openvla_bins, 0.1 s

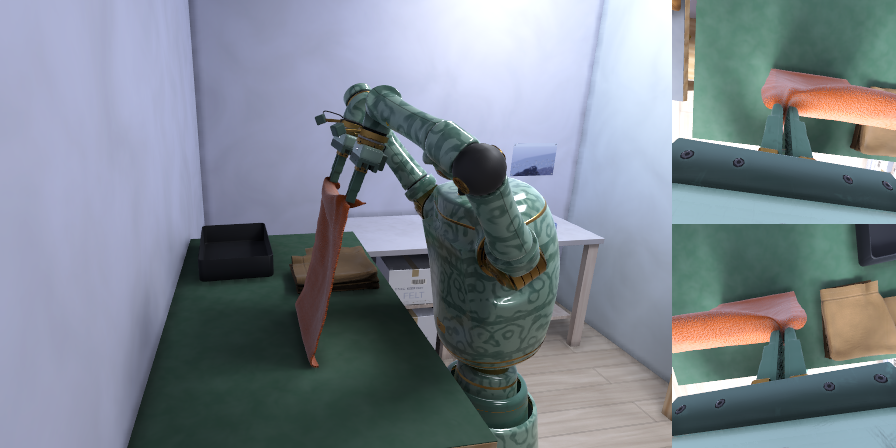R -5 -125 1279, -33 91 24, -25 -33 91, 4. L 34 -62 1081, -33 92 22, -12 -27 95, 5. Base. Camera 677, 1 -95 -30

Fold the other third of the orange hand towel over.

122 123 125 127 129 131 9 122 123 126 128 126 130 12 128 128 128
